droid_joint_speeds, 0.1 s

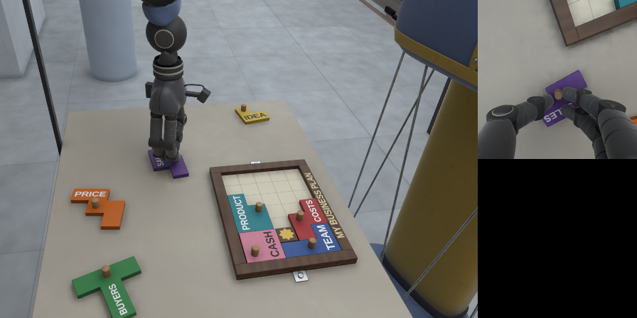R joints 89 45 -109 110 -68 -8 104, 683 -241 40, 1 5 -100, 65 76 4, 12, tips 0 -18 177, 15 17 178, -15 17 178. Torso joints 779. Camera 945 508 620, -40 -69 -61, -88 46 6

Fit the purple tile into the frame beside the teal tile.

[-0.01, 0.00, 0.00, 0.00, 0.01, -0.01, -0.01, 0.98, 0.000, 0.012, 0.000, 0.000, -0.011, 0.000, 0.000, -0.010, 0.000, -0.001]
